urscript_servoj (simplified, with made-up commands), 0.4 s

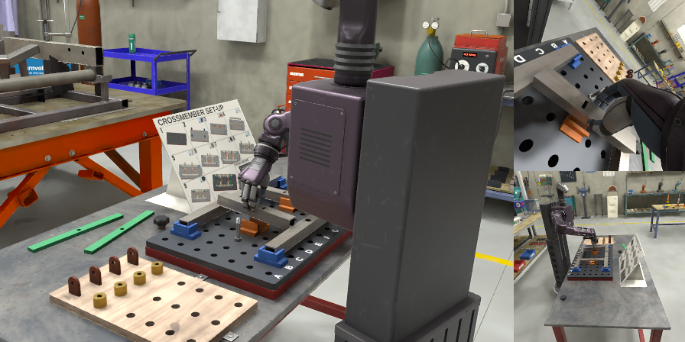R joints 83 54 -103 101 118 -54 -75, 430 -142 91, 7 0 -100, -27 96 -2, 24, tips 13 21 104, 20 58 105, 6 58 105, -9 36 47, -18 35 43. Torso joints 693. Base. Camera -511 719 588, 70 -64 -31, -67 -74 3
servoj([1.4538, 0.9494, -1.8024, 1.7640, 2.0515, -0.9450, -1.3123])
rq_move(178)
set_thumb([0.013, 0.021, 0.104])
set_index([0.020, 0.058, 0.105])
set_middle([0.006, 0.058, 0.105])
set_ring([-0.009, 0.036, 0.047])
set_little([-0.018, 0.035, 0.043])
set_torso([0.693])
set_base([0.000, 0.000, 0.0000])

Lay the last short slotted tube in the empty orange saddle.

servoj([1.4261, 0.9023, -1.8027, 1.6845, 2.0874, -0.9927, -1.3274])
rq_move(225)
set_thumb([0.015, 0.040, 0.098])
set_index([0.019, 0.049, 0.103])
set_middle([0.005, 0.047, 0.101])
set_base([0.000, 0.000, -0.0001])
